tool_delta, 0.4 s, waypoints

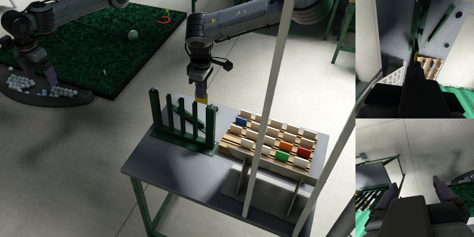R -512 665 858, 0 100 0, -90 0 43, 94. L 42 734 822, 0 100 0, 44 0 90, 5. Base. Camera 1022, -4 72 69, 100 6 0

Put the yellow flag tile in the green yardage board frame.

R500500500 L500500540500500499496 B500500500
